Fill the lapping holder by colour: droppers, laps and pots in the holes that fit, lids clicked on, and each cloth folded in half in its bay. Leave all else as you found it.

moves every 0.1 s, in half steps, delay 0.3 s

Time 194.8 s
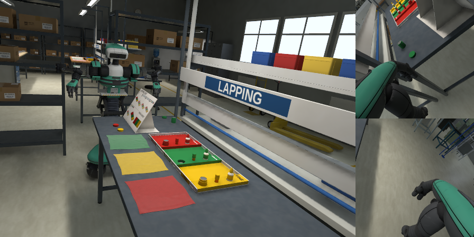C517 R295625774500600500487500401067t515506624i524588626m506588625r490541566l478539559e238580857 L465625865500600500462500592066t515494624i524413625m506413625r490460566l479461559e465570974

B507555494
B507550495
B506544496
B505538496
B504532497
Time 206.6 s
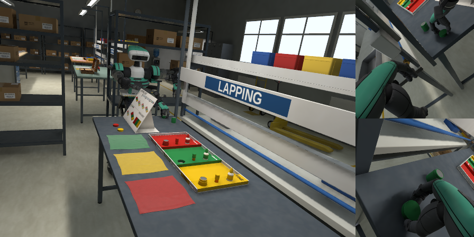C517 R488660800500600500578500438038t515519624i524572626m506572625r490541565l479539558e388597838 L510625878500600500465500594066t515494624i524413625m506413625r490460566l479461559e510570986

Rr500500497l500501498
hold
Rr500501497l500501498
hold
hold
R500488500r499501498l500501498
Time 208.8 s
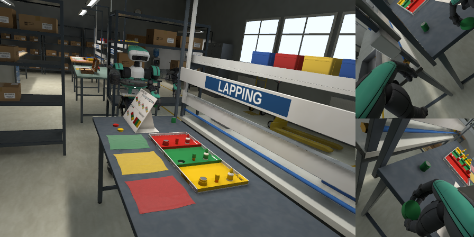C517 R464640827501600499568499427037t515519624i524572625m506571625r490542556l478542551e362587826 L510625878500600500465500594066t515494624i524413625m506413625r490460566l479461559e510570986

R418488479502510501500
R417490476501510503500e423488502
R419490477501510503500e423486507
R421490478500510500500e420490512
R419490477500510500500e421496517
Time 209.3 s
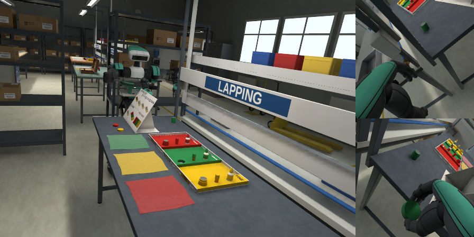C517 R444636826501600500561499421037t515519624i524572625m506571625r490542556l478542551e343585825 L510625877500600500465500594066t515494624i524413625m506413625r490460566l479461559e510570986

R419490477501510503500e422494520
R420488475501510503500e422492524
R420488475500508500500e422490532
R419488477500508500500
R419490477500510500500
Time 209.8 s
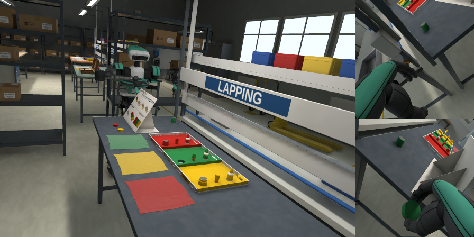C517 R426634821500600500555499416037t515519624i524572625m506571625r490542556l478542551e327584829 L510625878500600500465500594066t515494624i524413625m506413625r490460566l479461559e510570986

R421490478502510501500
R421490478502510501500
R421488478499510502500
R430490481499508502500
R441492482500508500500
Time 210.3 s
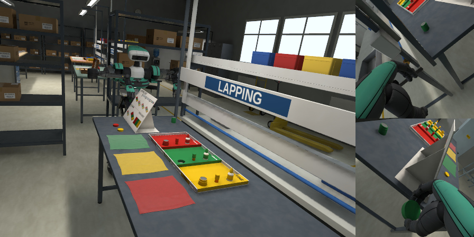C517 R403631814501600500547500412037t515519624i524572625m506571625r490542556l478542551e304582841 L510625878500600500465500594066t515494624i524413625m506413625r490460566l479461559e510570986

R457494487
R469496489500504500500
R484496496
R494498499
hold
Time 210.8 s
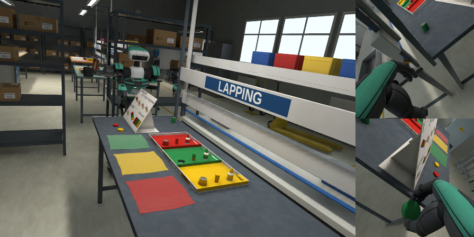C517 R388629810501600500542499409037t515519624i524572625m506571625r490542556l478542551e293581851 L510625878500600500465500594066t515494624i524413625m506413625r490460566l479461559e510570986

hold
hold
B500497500
B501487500
B502473501
B504460502
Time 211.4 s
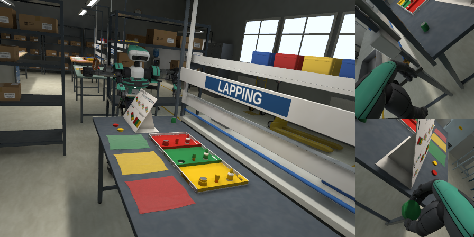C517 R386629810500600500541500409037t515519624i524572625m506571625r490542556l478542551e293581852 L510625877500600500465500594066t515494624i524413625m506413625r490460566l479461559e510570985

Rt502516497i499492499r500501500 B504450502
B505445502
B504444502
B504450502
B503458502
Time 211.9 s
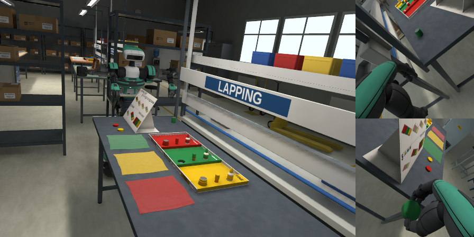C517 R369629799500600500541500409037t515519624i524572626m506571625r490543556l478542551e276581841 L493625868500600500465500594066t515494624i524413625m506413625r490460566l479461559e492570976

B503471501
B502484500
B504492500
B511487501
B522475503
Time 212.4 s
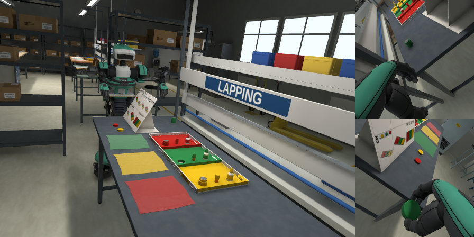C517 R353629789501600500542500409037t516519624i524572626m506571625r490543556l478542551e260581831 L476625858501600500464500593066t515494624i524413625m506413625r490460566l479461559e476570967

B531464503
R489510482 B537457504
B538456503
B534460504
B526469503
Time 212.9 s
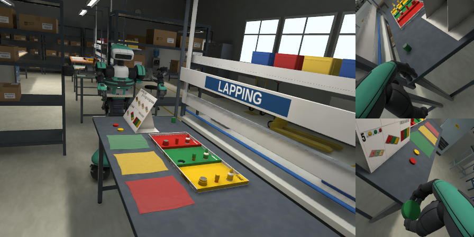C517 R348629774500600499542499409037t516519624i524572626m506571625r490543556l478542551e254581814 L470625844500600500463501593066t515494624i524413625m506413625r490460566l479461559e469570952

B517481502
hold
hold
hold
hold
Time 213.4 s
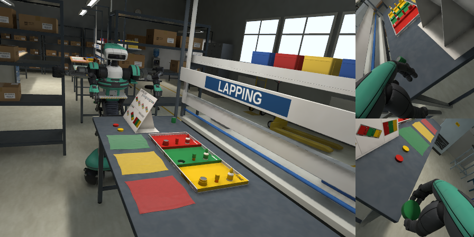C517 R342629756501600500543500410037t516519624i524572626m506571625r490543556l478542551e248581796 L464625827501600500463500593066t515494624i524413625m506413625r490460566l479461559e461570936

hold
hold
hold
hold
Rt500516497
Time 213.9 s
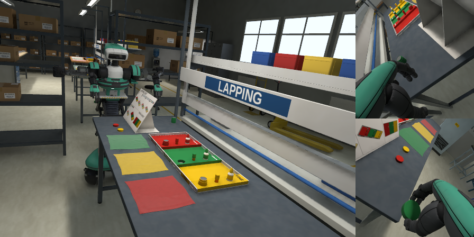C517 R342629757500600500543500410037t516519624i524572626m506571625r490543556l478542551e248581797 L464625828501600500463500593066t515494624i524413625m506413625r490460566l479461559e461570936

hold
hold
L504502493500498500500
L511504485500496500500
L519508474500494500500
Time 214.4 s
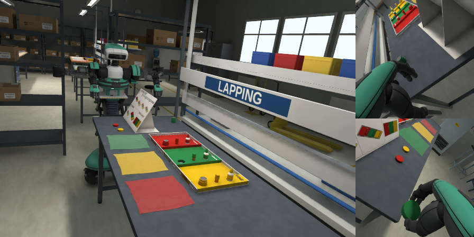C517 R343629757500600500543500410037t515519624i524572626m506571625r490543556l478542551e248581797 L464625828500600500463500593066t515494624i524413625m506413625r490460566l479461559e461570936

L525512464500490500500
L535518451500486500500
L543520441500484500500
L547522437500484500500
L548522435500484500500
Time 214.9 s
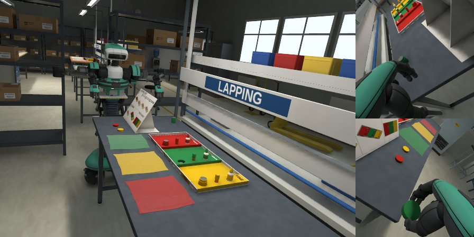C517 R343629757500600500543499410037t515519624i524572626m506571625r490543556l478542551e248581797 L469628821500600500456500590066t515494624i524413625m506413625r490460566l479461559e467576928

L548520435498484499500
L548520435499482497500
L550518436499484497500
L552516437499486497500
L553514438498488499500
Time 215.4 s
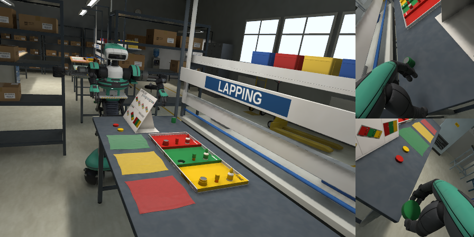C517 R343629757500600500543499410037t515519624i524572626m506571625r490543556l478542551e248581796 L481633805499600500444500583066t515494624i524413625m506413625r490460566l479461559e473588911

L557512440498490499500e501520434
L559508441498490499500
L559508441499490497500
L557510440499490497500
L557510440499490497500
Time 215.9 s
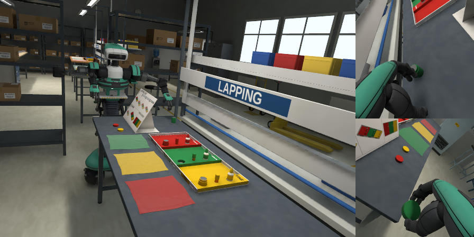C517 R343629757500600500543500410037t515519624i524572626m506571625r490543556l478542551e248581796 L495637789499600500435499576066t515494624i524413625m506413625r490460566l479461559e473596893

L554506446498492499500
L547506453498492499500
L538504466
L526502474499496497500
L515500486
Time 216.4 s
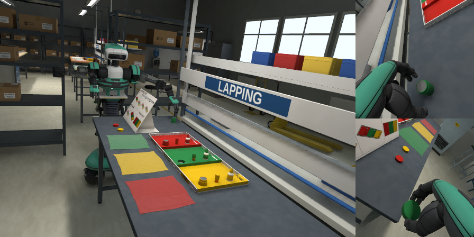C517 R343629757500600500543500410037t515519624i524572626m506571625r490543556l478542551e248581796 L507640776499600501430499571066t515494624i524413625m506413625r490460566l479461559e471598878

hold
L503498499
hold
hold
hold
L498504503t500498500i500501500m500501500
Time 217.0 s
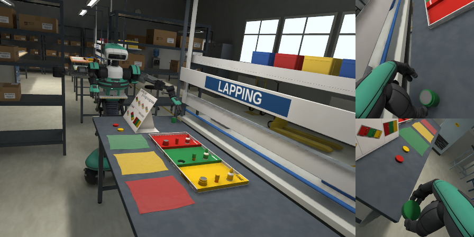C517 R343629757500600500543500410037t515519624i524572626m506571625r490543556l478542551e248581796 L512641772500600500428500570066t515494624i524413625m506413625r490460566l479461559e468598870

L495510504t500496500
L493518505t500492500i500503500m500503500r500500499l500500499
L494526503t500498500i500501500m500501500r500500501l501500500
L495536504i500502500m500502500r500500501
L497540501r500500501l500500501
L498538499498500499500
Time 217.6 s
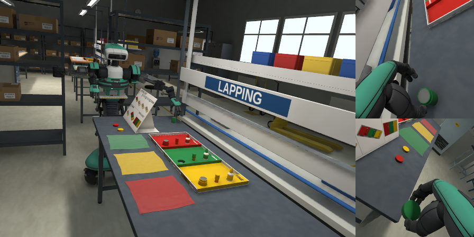C517 R343629757500600500543500410037t515519624i524572626m506571625r490543556l478542551e248581796 L511644772500600500428500570059t515488624i524415625m506415625r490460566l479461559e468600871

L500532500t500501500
Rt502516497m500493498 L499524502
L499518502e500498500
hold
hold
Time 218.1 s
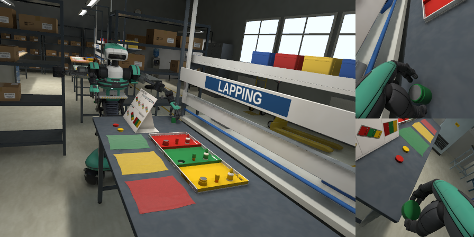C517 R343629757500600500543500410037t515519624i524572626m506571625r490543556l478542551e248581796 L511653772500600500428501570060t515490624i524416625m506416625r490460566l478461560e467603872

hold
L500500500
hold
Lt500495500i500505500m500505500
hold
Lt500495500i500505500m500505500
Lt500496500i500505500m500505500
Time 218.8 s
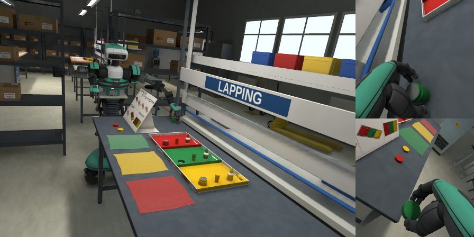C517 R343629757500600500543500410037t515519624i524572626m506571625r490543556l478542551e248581797 L510654772500600500428501570059t515490624i524417625m506417625r490460566l478461560e468602872

Lt500496500i500505500m500505500
Lt500496500i500505500m500505500
Lt500496500i500505500m500505500
Lt500496500i500505500m500504500
Lt500496500i500505500m500504500
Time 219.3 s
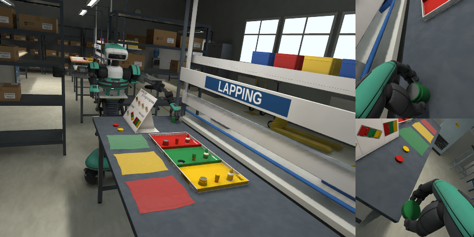C517 R343629757500600500543500410037t515519624i524572626m506571625r490543556l478542551e248581797 L510654772500600500428501570043t515483624i524425625m506425625r490460566l478461560e467602872

Lt500501500i500505500m500499500
Li500506500
Lt500496499i500501499m500502499r500500499
Lt501489499i499502499m500505499r500500497l501499498
hold
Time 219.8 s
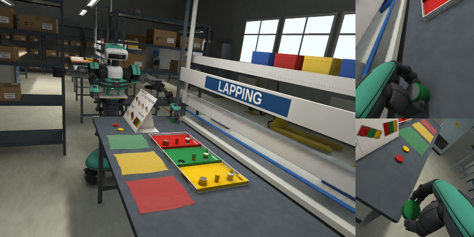C517 R343629757500600500543500410037t515519624i524572626m506571625r490543556l478542551e248581797 L510654772501600500428501570039t515482624i524431626m506427625r490460566l478461560e467602872

Lt501493499m500503499r500500497l501500497
Lt500493499i500504499m500504499r500500497l500500498
Lt500491499m500505499r500500497l500500498
Lr500500497l500500498
Lr500500497l501499498
Ll501499498
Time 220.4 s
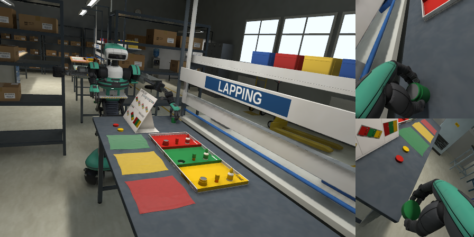C517 R343629757500600500543500410037t515519624i524572626m506571625r490543556l478542551e248581797 L510654772501600500428501570036t515480624i524431625m506428625r490460562l479460557e467602872

Lr500499497l500499498
L500498500
L499490502l500500498
L495478504
L492466507r499499499l500499498
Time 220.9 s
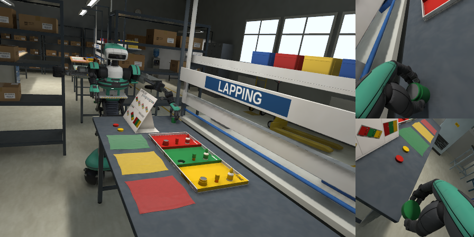C517 R343629757500600500543500410037t515519624i524572626m506571625r490543556l478542551e248581797 L510654772500600500428501570036t515480625i524431625m506428625r490459558l479459553e467602872

L486458513499500502500
L474458525501504503500
L464462539502506501500t501490498i499504499m500506498r500498499
L452472551502510501500t501489498i499505499
L449478556500510500500t501487497i499506499m500507498
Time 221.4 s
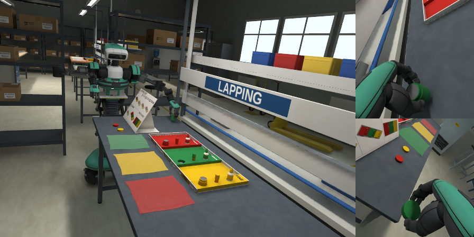C517 R343629757500600500543500410037t515519624i524572626m506571625r490543556l478542551e248581797 L508646775500600499429500570036t515480625i524431625m506428625r490458556l478458551e470600876

Rt500516497 L448480560500512500500
L446480559502512501500
L446480559501512503500
L447480557501510503500
L446482559501512503500
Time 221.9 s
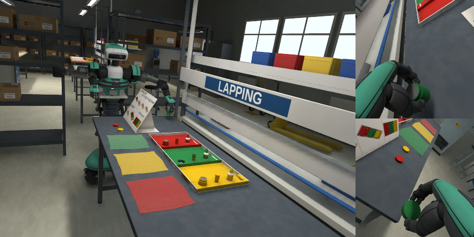C517 R343629757500600500543500410037t515519624i524572626m506571625r490543556l478542551e248581797 L495640789501600500435501576035t515479624i524431625m506428625r490457556l478458551e473597893

L446482559502512501500
L448482560502512501500
L448484560501514503500
L448482560501514503500
L448482560500514500500
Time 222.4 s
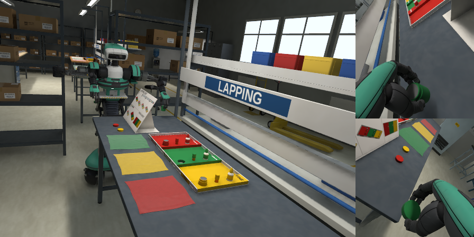C517 R343629757500600500543500410037t515519624i524572626m506571625r490543556l478542551e248581797 L483636802501600500442501582035t515479624i524431625m506428625r490457556l478458551e473591906

L448482560500514500500
L449484558502514501500
L454486552501512503500
L462488543501510503500e475466543
L471490532501508503500e480480530
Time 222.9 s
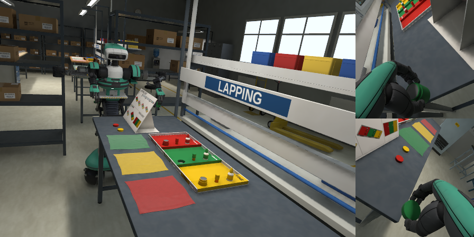C517 R343629757500600500543500410037t515519624i524572626m506571625r490543556l478542551e248581797 L470631817501600499452501588035t515479624i524431625m506428625r490457556l478458551e470580923

L479492520500506500500
L491494511500504500500
L497498505
hold
Rt502516497
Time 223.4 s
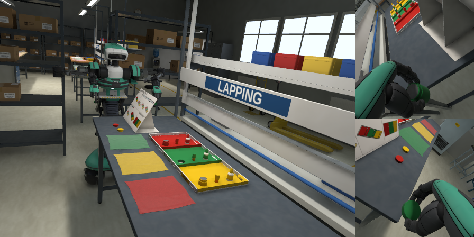C517 R343629757500600500543500410037t515519624i524572626m506571625r490543556l478542551e248581797 L462629826500600499459501591035t515479624i524431625m506428625r490457556l478458551e464572932

L500500500
B496499500
B486496499
B470492497
B455488496
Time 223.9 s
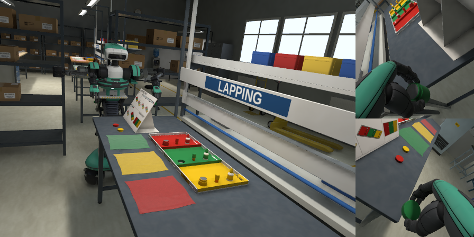C517 R343629757500600500543500410037t515519624i524572626m506571625r490543556l478542551e248581797 L462629826500600500459500591035t515479624i524431625m506428625r490457556l478458551e463571933

B445485495
B442484495
B445485495
B454488496
B467491497
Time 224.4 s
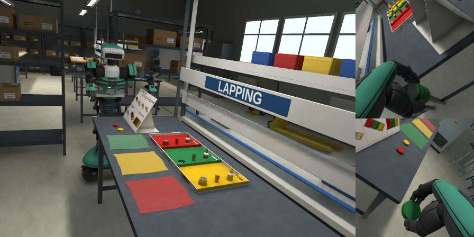C517 R325629775500600499542499409037t515519624i524572626m506571625r490543556l478542551e231581815 L446629842500600500461500592035t515479624i524431625m506428625r490457556l478458551e449571948

B483495499
B495496500
B501492502
B500483503
B498474505
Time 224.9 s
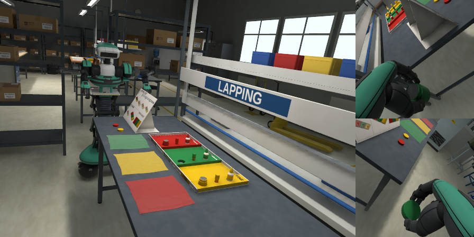C517 R314629786501600499541499409037t515519624i524572626m506571625r490543556l478542551e220581827 L435628853500600499461501592035t515479624i524431625m506428625r490457556l478458551e439571959

B497466506
B497459507
B497453508
B497449509
B498445510
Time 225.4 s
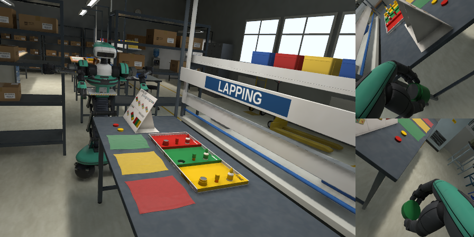C517 R304629780500600499543499410037t515519624i524572626m506571625r490543556l478542551e209581820 L424629849500600500460500592035t515479624i524431625m506428625r490457556l478458551e426571955

B497442511
B497440511
B496439511
B497440511
B497442511
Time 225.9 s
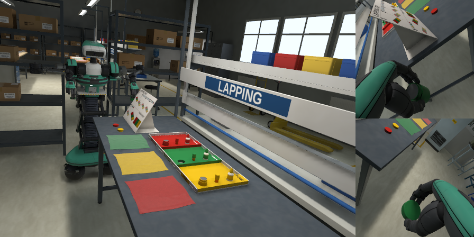C517 R283629768500600500546500411037t515519624i524572626m506571625r490543556l478542551e187581805 L400629841500600500456500590035t515479624i524431625m506428625r490457556l478458551e398571948

B497446510
B497451508
B498457508
B498463507
B498469506
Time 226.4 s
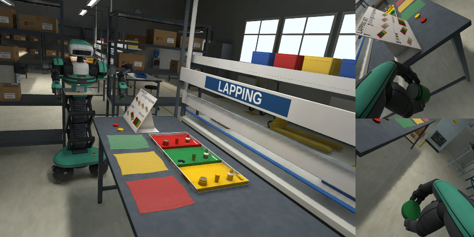C517 R261629755500600500549500413037t515519624i524572626m506571625r490543556l478542551e164581789 L376629832500600500453500588035t515479624i524431625m506428625r490457556l478458551e370571939

B498477504
B499486502
B500494501
B504494502
B509487506
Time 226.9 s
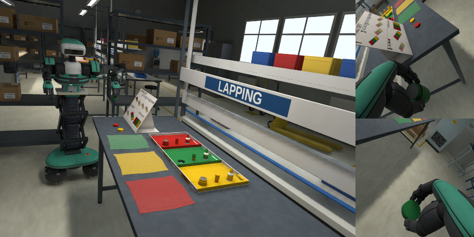C517 R250629749501600500551500414037t515519624i524572626m506571625r490543556l478542551e153581780 L363629828500600500452500588035t515479624i524431625m506428625r490457556l478458551e357571935

B516476511
Ri500492498m500494499 B522466515
B528457518
B532451520
B535446523
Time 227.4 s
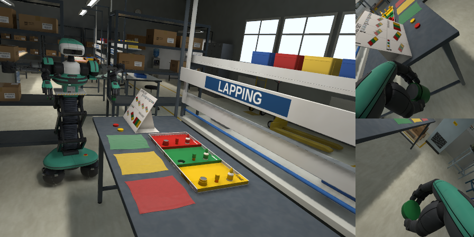C517 R250629741500600499553499415037t515519624i524572626m506571625r490543556l478542551e151581769 L361629823499600499449500586035t515479624i524431625m506428625r490457556l478458551e350571929

B538443525
B539441526
B539441526
B538443525
B536446524
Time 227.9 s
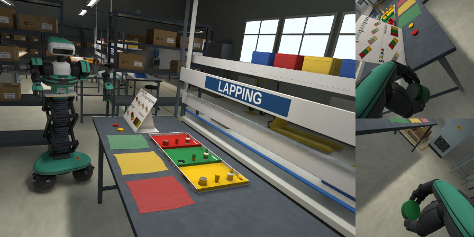C517 R247629711500600500560499420037t515519624i525572625m506572626r490543556l478542551e147581731 L352629802500600500443500582035t515479624i524431625m506428625r490457556l478458551e332571907

B533451521
B528457519
B523465515
B517474512
B510484507
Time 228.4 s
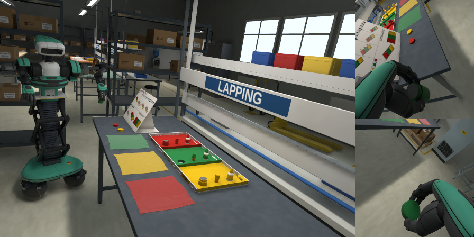C517 R248629682500600500566500425037t515519624i525572625m506572626r490543556l478542551e146581695 L344629780500600500436500577035t515479624i524431625m506428625r490457556l478458551e317571885

B504493503
B502497501
B505496503
B509492506
B513489509
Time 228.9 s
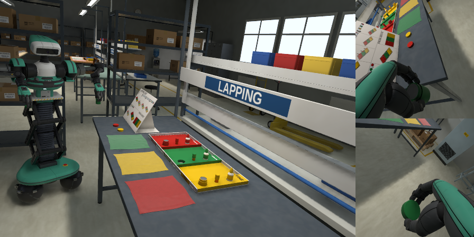C517 R248629674500600500568500426037t515519624i525572625m506572626r490543556l478542551e146581684 L342629775500600500434500575035t515479624i524431625m506428625r490457556l478458551e312571878

B516485511
B520482514
B523480516
Li499505499m500508497 B526478519
B529475521
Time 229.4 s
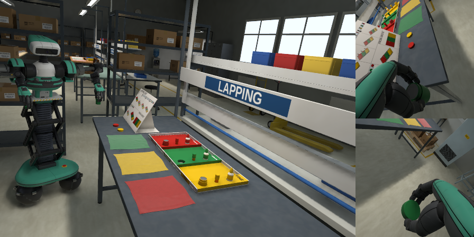C517 R252629666500600500570500429037t515519624i525572625m506572626r490543556l478542551e150581673 L343629770500600500432500573035t515479624i524431625m506428625r490457556l478458551e310571872

B532472523
B535470524
B538467526
B541465528
B543464530
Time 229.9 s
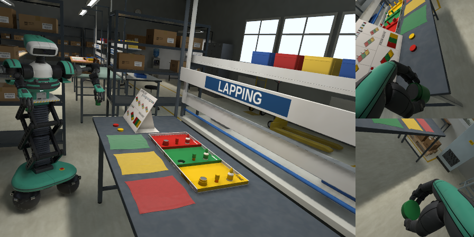C517 R263629649500600500575499434037t515519624i525572625m506572626r490543556l478542551e161581648 L346629760500600500427500568035t515480624i523431625m506428625r490457556l478458551e305571859

B545463531
B546461532
Rt503516497i498492499m499493498 B548459533
B549458535
B550457535
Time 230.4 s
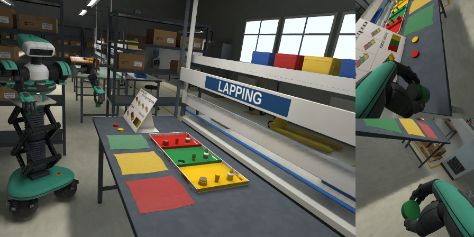C517 R281629626500600500582500442037t515519624i525572625m506572626r490543556l478542551e179581615 L351629745500600500420500560035t515480624i523431625m506428625r490457556l478458551e300571839

B551457535
B552457535
Rt500515497i499491498 B552457536
B551456536
B551457536
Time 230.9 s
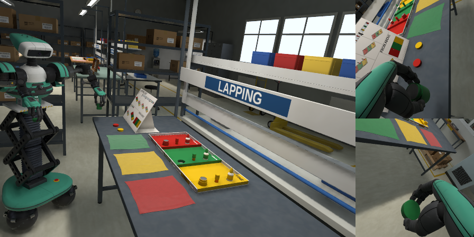C517 R301629604501600500588499452037t517519624i524572626m505571626r490543556l478542551e198581585 L358629730500600500414500551035t515480624i523431625m506428625r490457556l478458551e298571820

B551457536
B550458535
B548459534
B547460532
Rt499515497m501494498 B546461531
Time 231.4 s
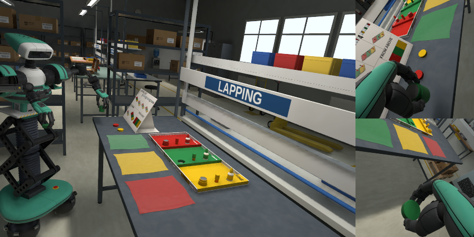C517 R330629581500600500593500464037t516519624i524572626m505571626r490543556l478542551e235581544 L370629713500600500408500538035t515480624i523431625m506428625r490457556l478458551e297571792

B544463530
B541465529
B539467528
B536469526
B534471524
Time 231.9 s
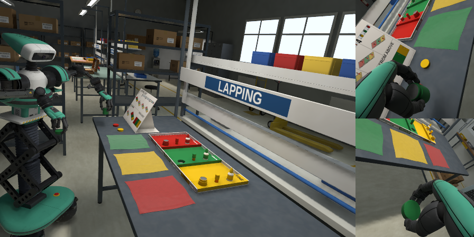C517 R356629564500600500597500475037t515519624i524572626m506572626r490543556l478542551e265581518 L380629700500600500404500528035t515480624i523431625m506428625r490457556l478458551e299571771

B531473521
B528476519
B524479517
B521481515
B518484513
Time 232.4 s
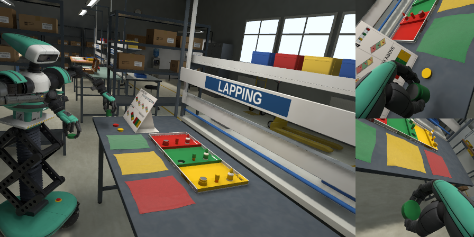C517 R376629555500600500599500483037t515519624i524572626m506572626r490543556l478542551e289581501 L389629692500600500402500520035t515480624i523431625m506428625r490457556l478458551e303571756

B514488510
B510491507
Rt502515497 B507494505
hold
Lt500488498i500505499m500507498 B503497502
